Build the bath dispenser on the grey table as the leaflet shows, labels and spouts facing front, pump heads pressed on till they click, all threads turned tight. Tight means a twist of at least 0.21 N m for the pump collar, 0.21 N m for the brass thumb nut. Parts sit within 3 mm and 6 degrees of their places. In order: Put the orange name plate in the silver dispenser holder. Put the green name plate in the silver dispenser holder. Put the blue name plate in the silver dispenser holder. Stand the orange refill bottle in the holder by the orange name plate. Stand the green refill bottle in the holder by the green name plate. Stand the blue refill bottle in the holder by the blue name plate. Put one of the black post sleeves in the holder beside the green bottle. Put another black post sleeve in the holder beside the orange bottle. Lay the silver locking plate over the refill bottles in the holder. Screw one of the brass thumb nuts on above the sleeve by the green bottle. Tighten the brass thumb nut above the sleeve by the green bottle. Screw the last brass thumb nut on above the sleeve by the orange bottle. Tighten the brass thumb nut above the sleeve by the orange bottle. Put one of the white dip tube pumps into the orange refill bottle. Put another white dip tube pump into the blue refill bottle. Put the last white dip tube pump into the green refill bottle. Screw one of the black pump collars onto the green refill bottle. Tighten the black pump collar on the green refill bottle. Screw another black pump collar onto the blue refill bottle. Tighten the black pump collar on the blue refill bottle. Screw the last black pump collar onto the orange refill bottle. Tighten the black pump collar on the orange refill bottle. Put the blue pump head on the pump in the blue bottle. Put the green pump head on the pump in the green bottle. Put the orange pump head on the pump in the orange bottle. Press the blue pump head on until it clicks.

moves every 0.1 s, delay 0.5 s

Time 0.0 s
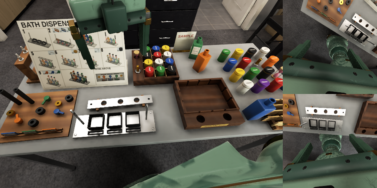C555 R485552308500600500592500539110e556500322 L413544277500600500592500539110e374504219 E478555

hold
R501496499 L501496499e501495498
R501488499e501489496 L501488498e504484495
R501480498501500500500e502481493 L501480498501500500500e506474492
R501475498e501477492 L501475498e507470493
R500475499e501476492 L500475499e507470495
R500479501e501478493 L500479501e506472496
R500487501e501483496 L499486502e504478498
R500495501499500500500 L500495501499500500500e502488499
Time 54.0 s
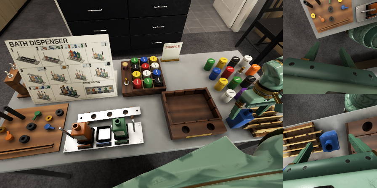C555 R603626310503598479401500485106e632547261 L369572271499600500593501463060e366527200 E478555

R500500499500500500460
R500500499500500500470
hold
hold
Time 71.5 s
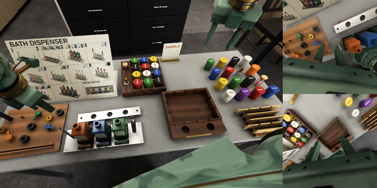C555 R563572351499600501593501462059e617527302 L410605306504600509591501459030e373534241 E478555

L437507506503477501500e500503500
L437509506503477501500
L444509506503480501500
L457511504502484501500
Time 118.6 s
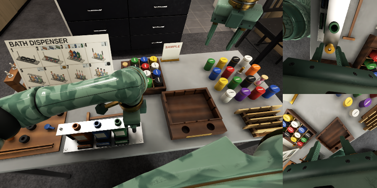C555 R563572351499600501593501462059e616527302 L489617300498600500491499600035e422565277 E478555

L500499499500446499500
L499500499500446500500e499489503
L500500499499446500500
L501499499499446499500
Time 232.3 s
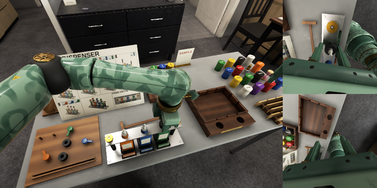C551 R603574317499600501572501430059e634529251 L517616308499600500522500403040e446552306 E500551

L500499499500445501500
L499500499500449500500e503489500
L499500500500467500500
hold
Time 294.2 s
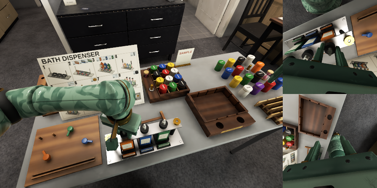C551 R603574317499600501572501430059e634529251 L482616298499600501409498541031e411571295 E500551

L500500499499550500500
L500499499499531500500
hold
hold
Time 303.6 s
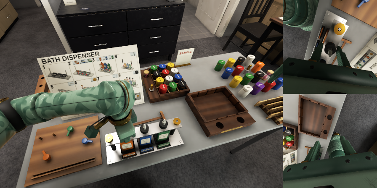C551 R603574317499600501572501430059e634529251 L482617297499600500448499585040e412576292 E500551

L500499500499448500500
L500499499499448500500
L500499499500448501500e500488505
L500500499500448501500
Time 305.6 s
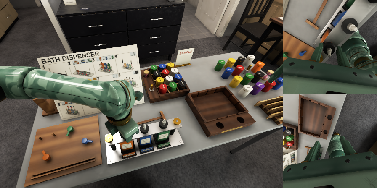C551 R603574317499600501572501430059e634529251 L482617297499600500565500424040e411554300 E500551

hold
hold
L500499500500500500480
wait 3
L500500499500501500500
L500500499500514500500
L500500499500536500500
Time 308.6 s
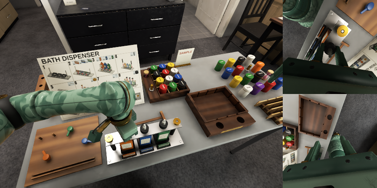C551 R603574317499600501572501430059e634529251 L482617298498600501448499585031e412575293 E500551

L500500499500511500500
L500500499500520500500
L500500499500516500500
hold
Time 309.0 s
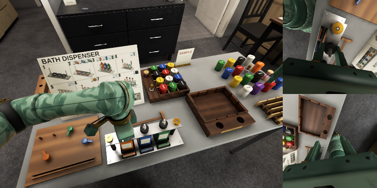C551 R603574317499600501572501430059e634529251 L482617298499600500463500593031e412577292 E500551

hold
L500500499500502500511
hold
hold
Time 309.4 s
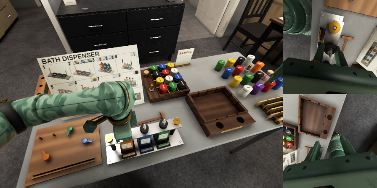C551 R603574317499600501572501430059e634529251 L482618298499600500479499598031e412578292 E500551

L500499500
L500497500
L500486500
L499474500500498500500
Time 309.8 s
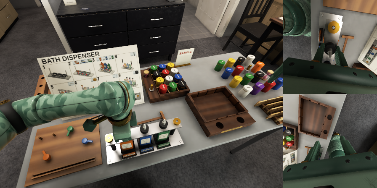C551 R603574317499600501572501430059e634529251 L482618297499600500481499598041e412578291 E500551

L492466500500486500500
L485465500500473500500e484463510
L478476501499461500500e477469503
L474489501499454500500e473478495
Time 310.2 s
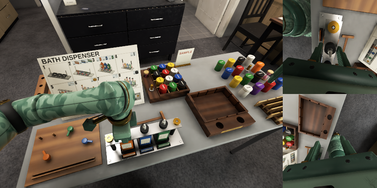C551 R603574317499600501572501430059e634529251 L482617297499600500482500598041e412578292 E500551

L473500502500451500500e471485490
L473505502500450501500e472489487
L472510501499450501500
L472513501500451500500
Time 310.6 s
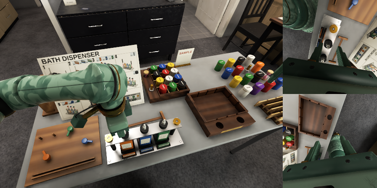C551 R603574317499600501572501430059e634529251 L478603298499600501457499590041e409565296 E500551

L473516502500451500500
L473518502500451501500
L473520502500451501500
L473522501500451500500
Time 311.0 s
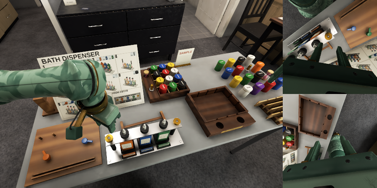C551 R603574317499600501572501430059e634529251 L467603298499600501408499540041e397558293 E500551

L472525501500451500500
L473528501500451500500
L474533502500451500500
L475536502500454500500
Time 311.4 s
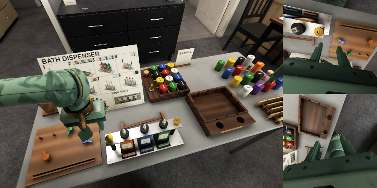C551 R603574317499600501572501430059e634529251 L455611299499600500405499470041e387557285 E500551

L480535501500465500500
L487529500500478500500
L494517500500490500500
L499506500
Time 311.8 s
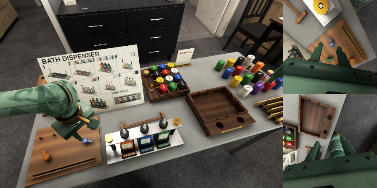C551 R603574317499600501572501430059e634529251 L444622299499600500448499414041e378559275 E500551

hold
hold
L500499500500500500493
hold
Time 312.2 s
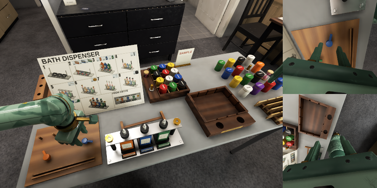C551 R603574317499600501572501430059e634529251 L436636300499600499491499400041e375563268 E500551

hold
hold
L500501500
L499509500
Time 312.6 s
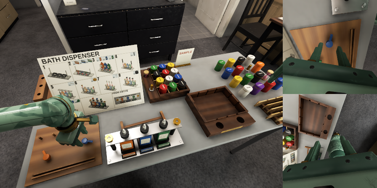C551 R603574317499600501572501430059e634529251 L436636300499600499492499400041e375564267 E500551

L499518500501500500500
L499521500
L500518500
L500510500
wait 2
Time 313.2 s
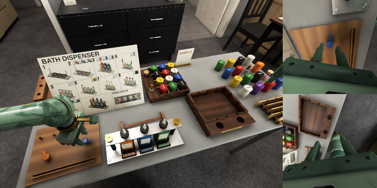C551 R603574317499600501572501430059e634529251 L436638300499600499492499400034e375564267 E500551

hold
L500500500500500500478
hold
hold
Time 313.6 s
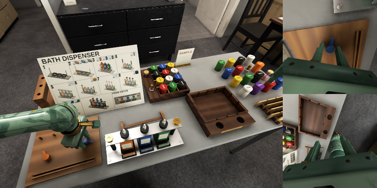C551 R603574317499600501572501430059e634529251 L436645300499600500492500400034e377568267 E500551

L500499499
L500492499
L501480500500501500500
L508467500500504500500
L517455500500509501500
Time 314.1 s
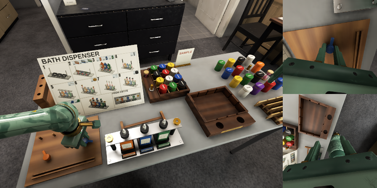C551 R603574317499600501572501430059e634529251 L436645300499600500492500400022e376568267 E500551

L527450500499515501500
L536451500499520500500
L542455500499524500500
L546458501500526500500
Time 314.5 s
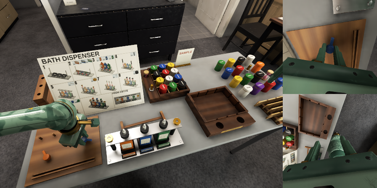C551 R603574317499600501572501430059e634529251 L436640300499600500491500400022e376566267 E500551

L549462501500527500500
L552466501500529500500
L554470500500530500500e551488535
L556473501500531499500e554491529
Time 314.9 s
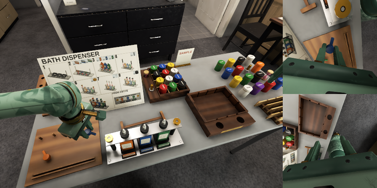C551 R603574317499600501572501430059e634529251 L449620300499600500468500405022e380560276 E500551

L557479501499532499500e556494524
L557486501500532499500e557499518
L548498500500527499500e548509510
L533509500501518499500e532518502
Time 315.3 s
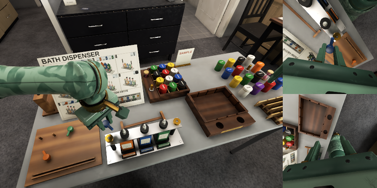C551 R603574317499600501572501430059e634529251 L470604301498600501433499426022e396553293 E500551

L517513500501509499500e516517499
L506509500500504499500e505510499
L500503500500501499500
hold
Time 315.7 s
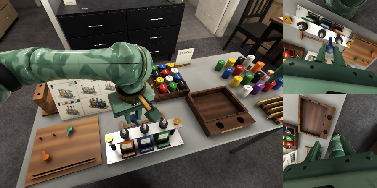C551 R603574317499600501572501430059e634529251 L493597302498600500407498463022e420550304 E500551

hold
L499506500500501500500
L499511500500502500500
L499511500
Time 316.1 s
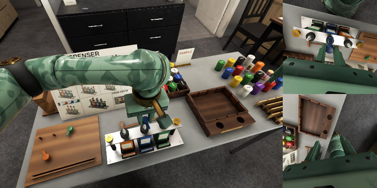C551 R603574317499600501572501430059e634529251 L500601302499600500403499476022e430555305 E500551

L500508499
L500507499
L500507500
L499508500
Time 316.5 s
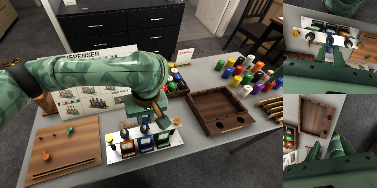C551 R603574317499600501572501430059e634529251 L500602303499600500403499477022e429556305 E500551

L499509500
L499508500
L499506500500500500500
hold
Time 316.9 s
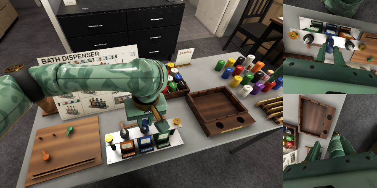C551 R603574317499600501572501430059e634529251 L500606302499600500403499478022e429559304 E500551

hold
L500500500
hold
hold
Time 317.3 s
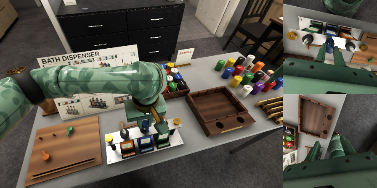C551 R603574317499600501572501430059e634529251 L500607302499600501403499478022e429561303 E500551

hold
L500500500500500500512
hold
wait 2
L499499499
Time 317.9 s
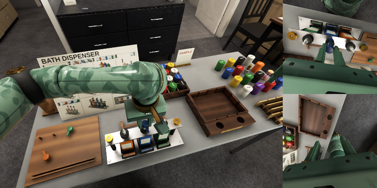C551 R603574317499600501572501430059e634529251 L500607302499600501403499478022e429560303 E500551

L499492499
L498482500500499500500
L487479502500487500500
L470484504500470500500
L457494506500458500500
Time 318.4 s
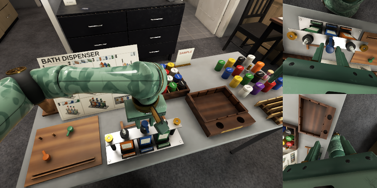C551 R603574317499600501572501430059e634529251 L500607302499600501403499478034e429561303 E500551

L452502506500453500500e453489488
L451507506500451501500e452494484
L450511506499450501500e453496480
L450513507499450501500e454497477
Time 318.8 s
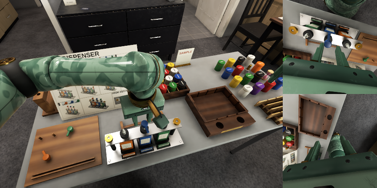C551 R603574317499600501572501430059e634529251 L496601303499600501406500465034e426555305 E500551

L450514507500451500500
L450516507500451501500
L450518507500451501500
L451520507500450500500
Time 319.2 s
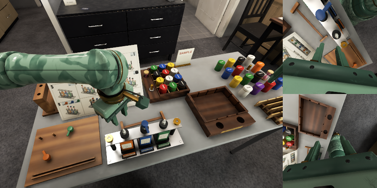C551 R603574317499600501572501430059e634529251 L476602305499600502449501414034e407549300 E500551

L451521507500450500500
L450523507500451500500
L451526507500451500500
L452531507500452500500
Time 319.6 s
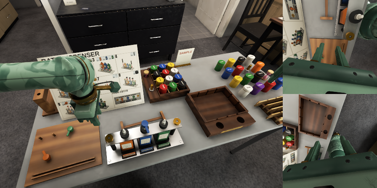C551 R603574317499600501572501430059e634529251 L455608308498600501519501402034e389549289 E500551

L454535506500455500500
L464535505500465500500
L478531503500478500500
L490521502500490500500
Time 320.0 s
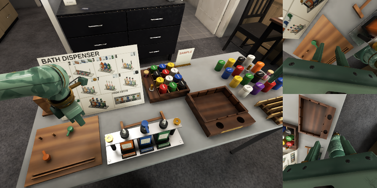C551 R603574317499600501572501430059e634529251 L434618311499600500580501440034e376550275 E500551

hold
hold
L501499499
hold
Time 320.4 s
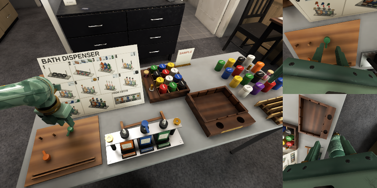C551 R603574317499600501572501430059e634529251 L417632313499600499600501494034e370553265 E500551

L500507500501501500500
L499516500501502500500
L499520500
L500519500
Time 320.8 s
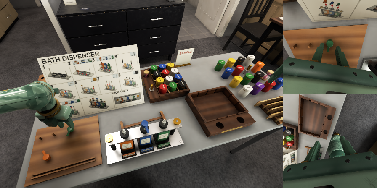C551 R603574317499600501572501430059e634529251 L415636313499600499600501499034e370554264 E500551

L500513500
hold
hold
L500499499500500500478
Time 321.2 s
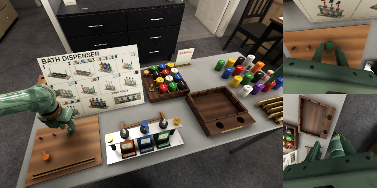C551 R603574317499600501572501430059e634529251 L415640313499600500600501497034e371556265 E500551

hold
hold
hold
hold
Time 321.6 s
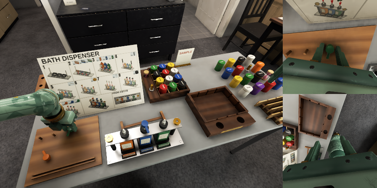C551 R603574317499600501572501430059e634529251 L415645313499600500600501497034e372558265 E500551

L503491500
L508478499
L521467498500498500500
L535461497499497500500
L546460497499496500500
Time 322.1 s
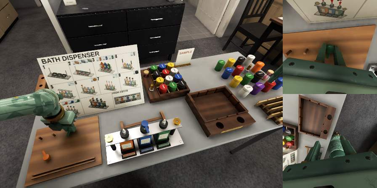C551 R603574317499600501572501430059e634529251 L415645313499600500600501497022e372558265 E500551

L552462496499496500500
L555465495500496500500
L556467495500496500500
L556469495499496500500e537483540
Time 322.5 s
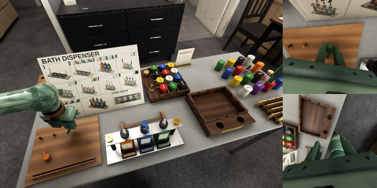C551 R603574317499600501572501430059e634529251 L421635313499600500600501499022e372556266 E500551

L557471496499496500500
L558472496500495500500
L559474495500495499500
L559475495500495499500
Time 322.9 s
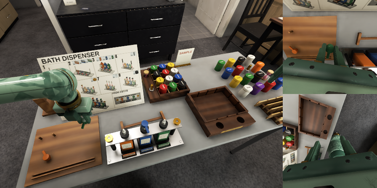C551 R603574317499600501572501430059e634529251 L443619312499600500600501505022e379552278 E500551

L559477495500495499500
L560479495500495499500
L562482495500496499500e559488513
L562488496500496499500e560493508
